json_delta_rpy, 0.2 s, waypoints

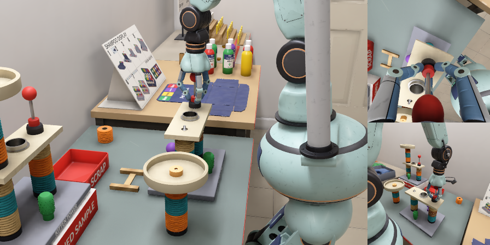R 301 -59 235, 0 0 -100, -100 -4 0, 27, tips 0 -21 147, 19 11 147, -19 11 147. Base. Camera -96 1153 706, 31 -86 -40, -94 -34 0

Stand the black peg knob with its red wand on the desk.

{"arm": {"position": {"x": 0.7, "y": -0.6, "z": 0.1}, "rotation": {"roll": 0.0, "pitch": 0.0, "yaw": 0.4}, "grip": 0.13, "thumb": {"thumb_x": 0.0, "thumb_y": 2.1, "thumb_z": -1.0}, "index": {"index_x": -3.3, "index_y": -1.8, "index_z": -1.0}, "middle": {"middle_x": 4.5, "middle_y": -2.7, "middle_z": 0.4}}, "base": {"forward": -0.1, "left": 0.0, "turn_left": 0.0}}
